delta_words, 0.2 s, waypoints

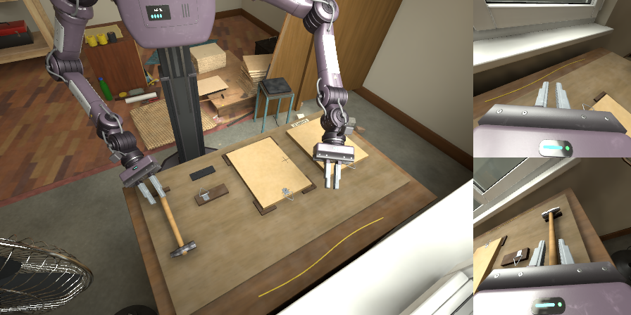R -231 642 389, 58 41 -70, -81 38 -45, 26. L 295 589 406, -12 46 -88, -99 0 14, 14. Base. Camera 716, 2 76 65, 100 -2 0

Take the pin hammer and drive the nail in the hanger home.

R right 4 down 10 away 2 tipaway 0 L right 0 B500500500
